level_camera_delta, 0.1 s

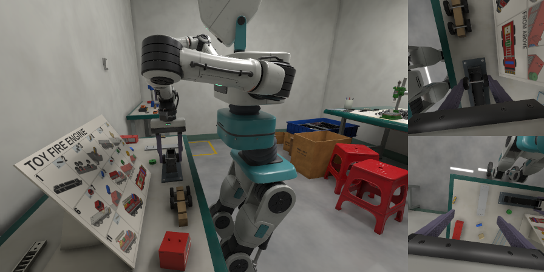R -256 108 1067, 0 100 0, 17 0 -98, 128. L -141 322 711, 0 100 0, -98 0 -18, 66. Base. Camera 395, 0 30 95, 100 1 0

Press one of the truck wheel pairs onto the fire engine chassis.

R500500500 L499508501501500499490
